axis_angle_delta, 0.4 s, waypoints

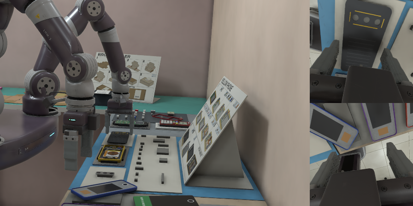R 354 -224 123, 0 0 -100, 0 -100 0, 94. L 294 382 34, 0 0 -100, 99 17 0, 83. Base. Camera 694 -1142 455, -17 97 -19, 98 18 5

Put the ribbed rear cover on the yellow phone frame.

right position: 0.0 0.0 0.0
left position: -0.1 0.0 -1.5; rotation: -0.05 0.10 -0.99 0.5
base: 0.0 0.0 0.0
